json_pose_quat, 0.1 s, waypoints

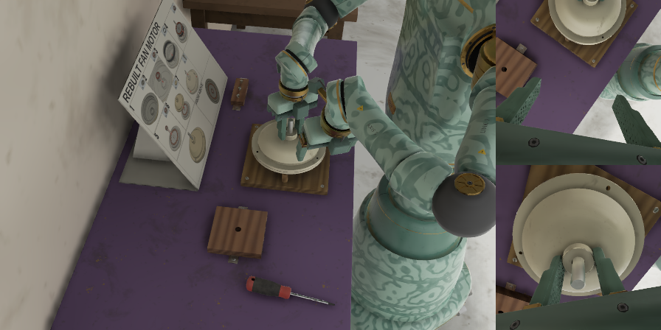R 381 -3 103, 1 0 -100, -89 -46 -1, 37. L 336 185 227, 7 -34 -94, -98 -21 0, 90. Base. Camera 529 1022 1090, -3 -68 -73, -100 4 0
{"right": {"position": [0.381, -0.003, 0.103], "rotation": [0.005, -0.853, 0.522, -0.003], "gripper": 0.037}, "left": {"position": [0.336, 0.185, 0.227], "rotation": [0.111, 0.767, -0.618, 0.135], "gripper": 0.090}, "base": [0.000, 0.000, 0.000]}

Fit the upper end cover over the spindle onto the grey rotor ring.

{"right": {"position": [0.381, -0.003, 0.082], "rotation": [0.002, -0.851, 0.525, -0.001], "gripper": 0.000}, "left": {"position": [0.337, 0.186, 0.227], "rotation": [0.112, 0.767, -0.618, 0.134]}, "base": [0.000, -0.001, 0.001]}
